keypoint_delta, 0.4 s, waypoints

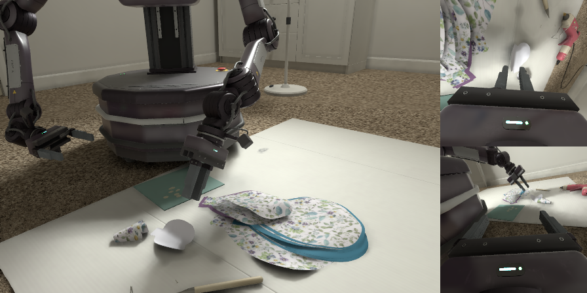R -420 328 856, 93 7 -37, -37 11 -92, 110. L -72 362 633, -34 84 -43, -52 -55 -66, 23. Camera 449, -1 37 93, 100 3 0

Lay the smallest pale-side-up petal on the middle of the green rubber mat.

R500510500499501500499501500 L500510500501500499501500499
